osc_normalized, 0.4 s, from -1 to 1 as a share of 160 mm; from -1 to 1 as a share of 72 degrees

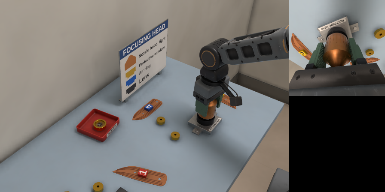R 421 -103 73, 1 0 -100, 27 96 0, 51. Camera 171 650 753, 41 -65 -64, -84 -54 0

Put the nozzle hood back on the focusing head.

[0.006, 0.008, -0.001, 0.011, -0.001, -0.707, 0.12]
